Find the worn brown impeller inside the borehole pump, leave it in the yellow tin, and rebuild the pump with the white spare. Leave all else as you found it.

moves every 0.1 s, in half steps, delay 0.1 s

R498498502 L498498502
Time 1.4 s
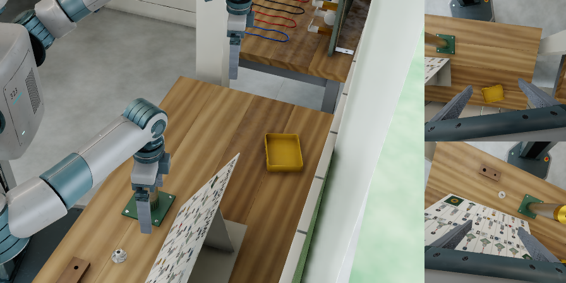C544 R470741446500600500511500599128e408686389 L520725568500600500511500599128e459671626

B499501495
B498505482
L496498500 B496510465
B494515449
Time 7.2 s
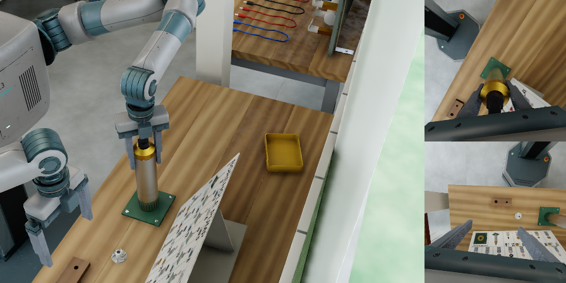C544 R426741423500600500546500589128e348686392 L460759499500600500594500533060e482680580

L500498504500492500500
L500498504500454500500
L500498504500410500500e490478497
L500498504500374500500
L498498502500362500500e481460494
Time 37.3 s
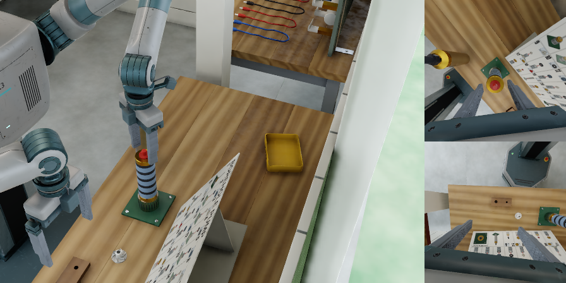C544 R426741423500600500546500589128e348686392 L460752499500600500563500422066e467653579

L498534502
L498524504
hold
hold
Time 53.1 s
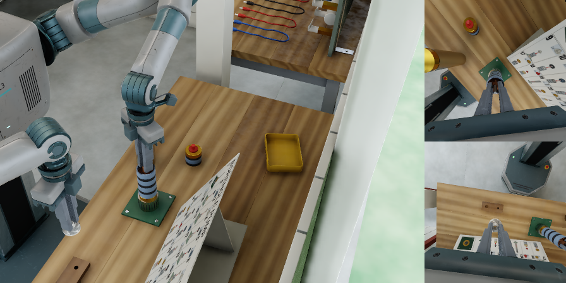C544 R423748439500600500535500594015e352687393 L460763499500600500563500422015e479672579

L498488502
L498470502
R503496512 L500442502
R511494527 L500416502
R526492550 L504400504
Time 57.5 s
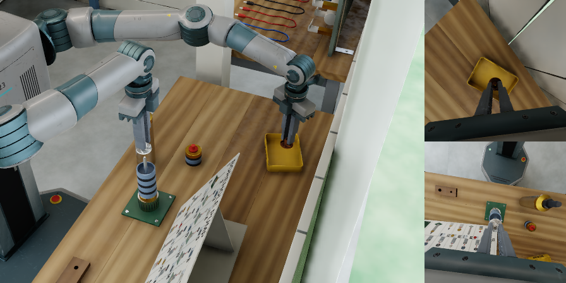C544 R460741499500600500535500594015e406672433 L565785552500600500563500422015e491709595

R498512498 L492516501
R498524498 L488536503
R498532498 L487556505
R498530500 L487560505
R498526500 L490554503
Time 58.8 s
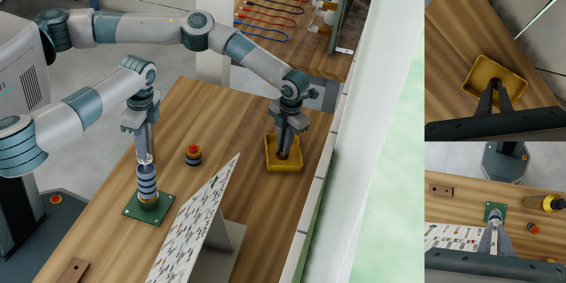C544 R460751499500600500535500594015e408678432 L563799553500600500563500422015e492716598

hold
hold
hold
R498502498 L498492500
R498518498 L498474500
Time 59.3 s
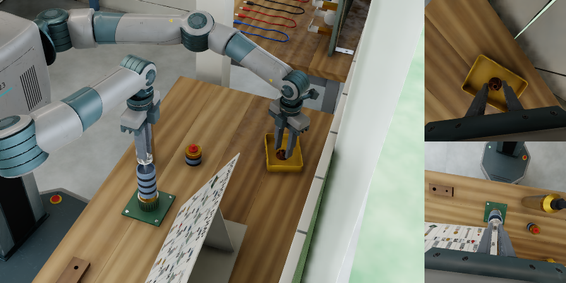C544 R460751499500600500535500594015e408678432 L563799553499600500563500422039e492716598

R498536498e508518499 L496452500
R498550500 L492420499e498456498
R498554500 L484402498500500500540
R498548500 L461406494
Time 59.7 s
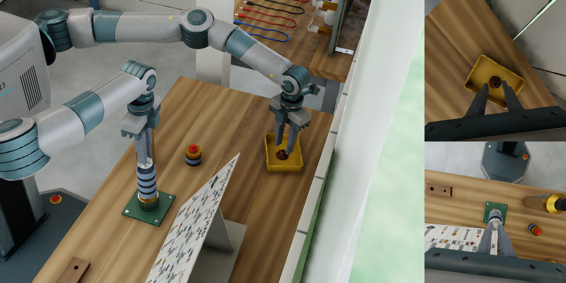C544 R460757499500600500535500594015e409681432 L562791553500600500563500422039e491709600

R498540498 L431430493
R498522498 L397462493
L374484490500500500500
L362498487
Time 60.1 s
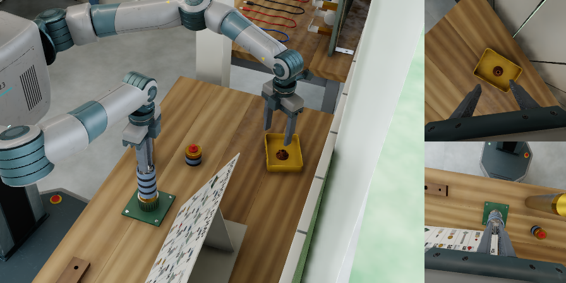C544 R460763499500600500535500594015e410684431 L551780552500600500563500422079e489699613

L358504485
L358506485e485480550
L357508483e486478538
L357506483
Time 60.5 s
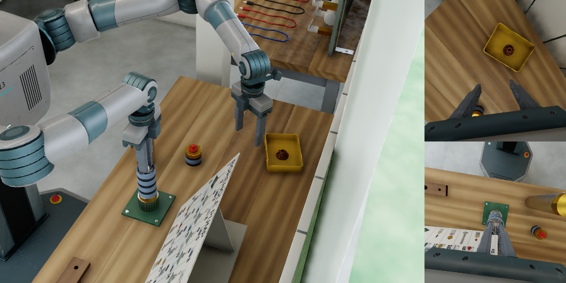C544 R460763499500600500535500594015e410684431 L528781549501600500563499422079e486695624

L358506485
L360506485
L368506486
L390504488
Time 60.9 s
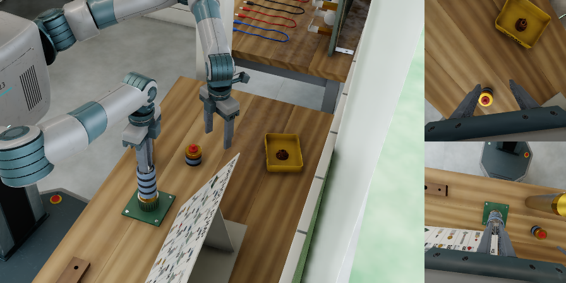C544 R460763499500600500535500594015e410684431 L504782547501600500563499422079e484692628

L417502491
L451500493
R498500500
hold
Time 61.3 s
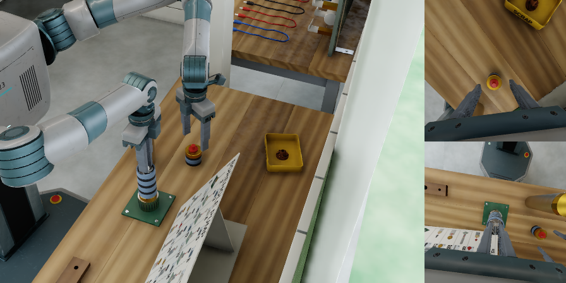C544 R460763499500600500535500594015e410684431 L491783546500600500563500422079e484692628

hold
hold
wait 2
L500500500
hold
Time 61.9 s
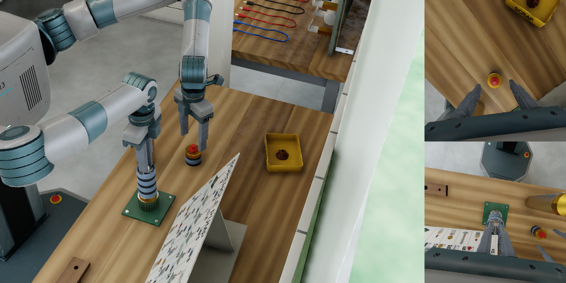C544 R460763499500600500535500594015e410684431 L491783546500600500563500422079e484692628

hold
hold
L498514500
L498532500e507514487
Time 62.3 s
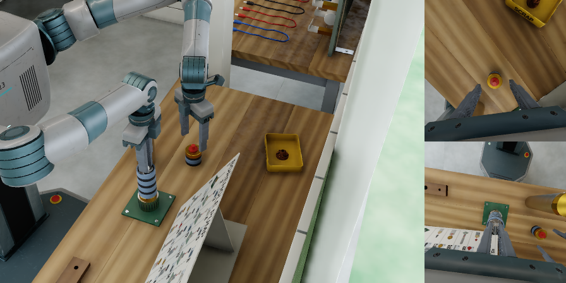C544 R460763499500600500535500594015e410684431 L491783546500600500563500422079e484692628

L498558500e510526485
L498574500e512534485
L498578500
L496570500
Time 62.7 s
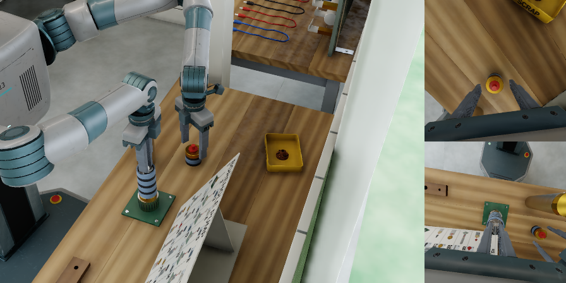C544 R460763499500600500535500594015e410684431 L491796546499600500563500422079e486697626

L498556500
L498540500
L498524500
hold
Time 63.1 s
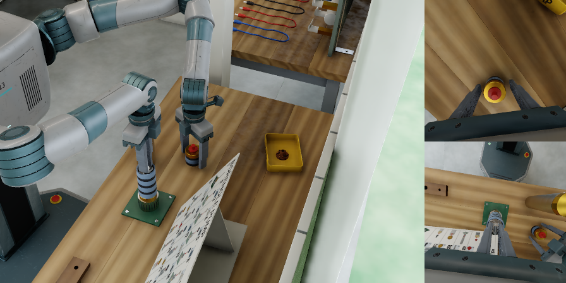C544 R460763499500600500535500594015e410684431 L491803546500600500563500422079e487702624

hold
hold
R498500500500500500518 L498498500500500500462
hold
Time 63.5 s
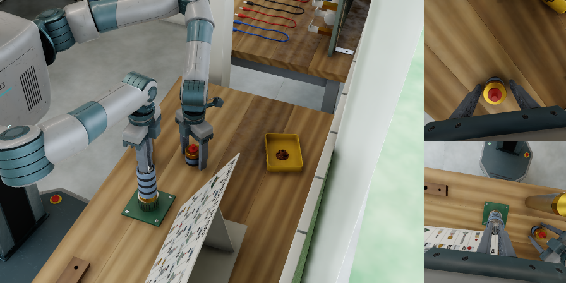C544 R460763499500600500535500594024e410684431 L491803546500600500563500422061e487702624

hold
hold
R496494498 L498494498
R496480498 L498478498
R498458498 L498456498
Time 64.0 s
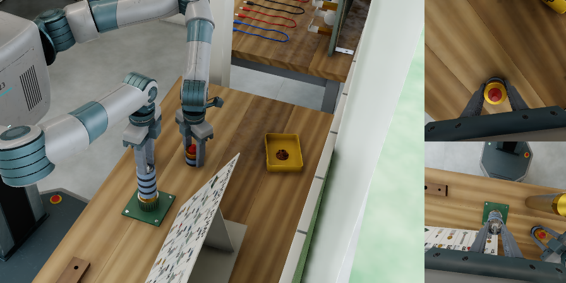C544 R460763499500600500535500594033e410683431 L491803546499600500563500422052e487702625

R498430498 L498422498
R496410498 L496392498e485444510
R489404489e476452501 L493374495e483434506
R481410476e467456490 L489366487e482430500
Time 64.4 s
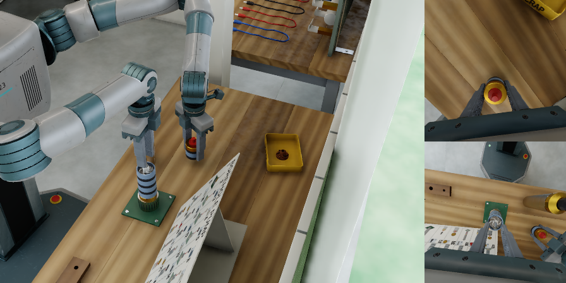C544 R460752499500600500535500594033e407677432 L491791546500600499563500422052e485694627

R466434447e454470463 L481368476e483434488
R453458423e439488440 L476372464
R441480400e427502421 L468376451
R434492391e418512414 L462382444
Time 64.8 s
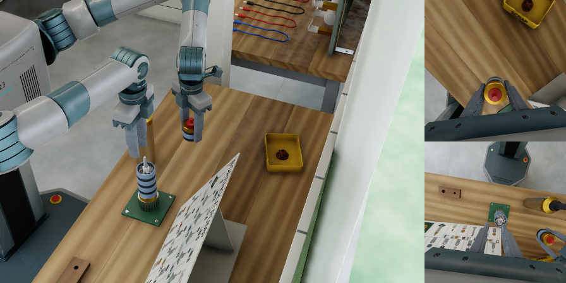C544 R454741490500600500535500594033e397673424 L489769542500600500563500422052e482682625

R431496389e412516415 L457386438
R430498389500500500540e409520419 L455390435
R431496389498500500540e405522424 L450400429
R431496389498500500540e404526428 L443412420
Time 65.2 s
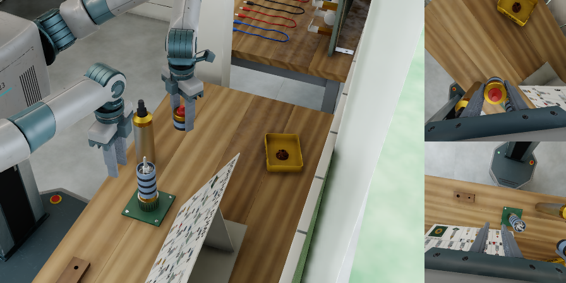C544 R443741472500600500535500594060e381675409 L482750532500600500563500422052e479671615

R431496389498500500540e402528434 L435436406
R431496389500500500540e399530441 L432460397
R434498395500500502514e402530448 L428486391
R439498400e409530456 L430504395
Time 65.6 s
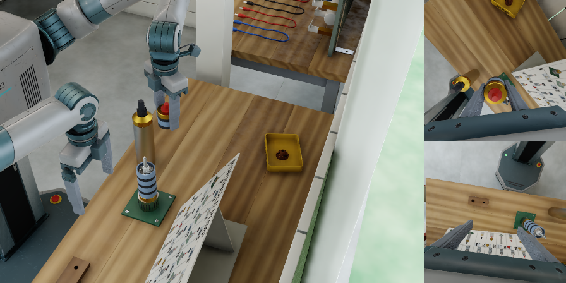C544 R432740453501600500535500594128e363680398 L471740516500600500563500422052e476664598

R449496421e428524468 L438522408
R461496442498500500500 L450534429
R478498468 L467546457
L484548482
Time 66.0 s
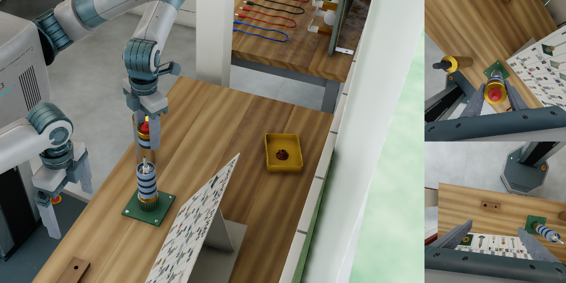C544 R423740439500600501535499594128e352684394 L461744501500600501563501422052e475663583

L496540496
L498532502
L498526502
L498522502
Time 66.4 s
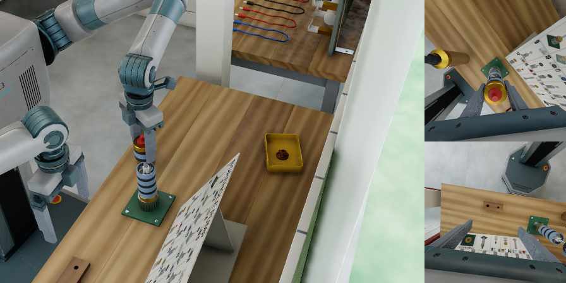C544 R423740438500600500535500594128e351684394 L460751499499600500563500422052e476666581

L498514502
hold
hold
hold
